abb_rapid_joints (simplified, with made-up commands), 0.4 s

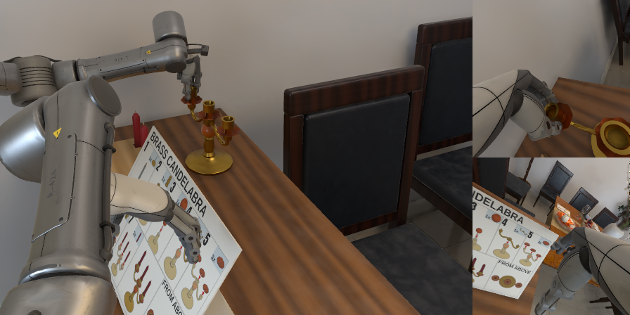R joints 68 57 -47 129 -122 98 -104, 511 -136 289, 1 0 -100, 100 0 1, 104, tips 9 -10 133, 25 112 135, 7 113 135, -11 113 131. L joints 39 49 -17 72 19 -90 70, 710 611 175, 1 -1 -100, -43 -90 1, 33, tips 15 -26 134, 26 -76 136, 7 -75 136, -11 -44 68. Torso joints 768. Base. Camera 481 -720 806, 22 82 -53, 97 -25 2
T_ROB_R: MoveAbsJ [67.5,57.2,-47.2,128.9,-122.3,98.3,-103.7], v10, fine, tool0;
T_ROB_R: g_MoveTo 103.7;
T_ROB_R: Set_thumb [8.8,-10.0,133.1];
T_ROB_R: Set_index [24.9,112.2,134.9];
T_ROB_R: Set_middle [6.5,112.7,135.3];
T_ROB_R: Set_ring [-11.4,113.1,131.3];
T_ROB_L: MoveAbsJ [39.1,48.8,-16.9,72.2,19.3,-90.0,69.6], v10, fine, tool0;
T_ROB_L: g_MoveTo 33.2;
T_ROB_L: Set_thumb [14.5,-26.0,134.1];
T_ROB_L: Set_index [25.7,-75.7,135.6];
T_ROB_L: Set_middle [6.9,-75.2,135.5];
T_ROB_L: Set_ring [-10.5,-44.0,67.9];
Set_torso [768.5];
Set_base [0.0,0.0,0.0];

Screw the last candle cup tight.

T_ROB_R: MoveAbsJ [67.6,57.2,-47.1,129.0,-122.2,98.4,-103.6], v10, fine, tool0;
T_ROB_L: MoveAbsJ [50.4,40.9,-18.5,52.3,9.4,-103.2,93.2], v200, fine, tool0;
T_ROB_L: g_MoveTo 25.6;
T_ROB_L: Set_thumb [14.5,-26.7,134.1];
T_ROB_L: Set_index [25.7,-69.7,135.6];
T_ROB_L: Set_middle [6.9,-70.3,135.1];
T_ROB_L: Set_ring [-10.5,-43.9,71.1];
